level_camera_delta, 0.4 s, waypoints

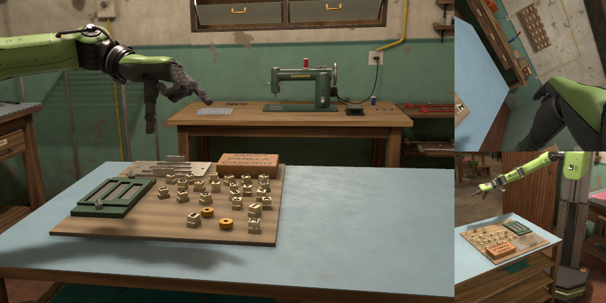R -92 147 775, 35 78 -52, 91 -41 0, 72, tips 15 -12 123, 15 105 124, 7 44 75, -10 40 66. Base. Camera 407, -1 27 96, 100 3 0

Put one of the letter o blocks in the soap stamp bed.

R514542578498495528499t500500500i500500501m500500500r500500500
